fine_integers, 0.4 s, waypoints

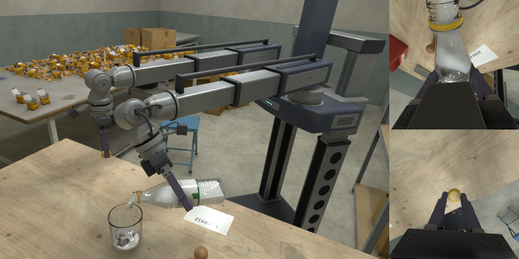R 825 200 83, 0 0 -100, 16 -99 0, 30. L 650 532 125, -45 35 -82, -6 -93 -36, 60. Camera 802 1005 568, -30 -84 -45, -95 30 6
82498,20016,8291,-31287,-2475,55,3040,64983,53213,12456,-26922,-400,6547,6028

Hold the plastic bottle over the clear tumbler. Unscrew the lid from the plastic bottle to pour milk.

82484,20014,8316,-31285,-2475,48,0,64956,53213,12750,-26827,-334,6889,5244
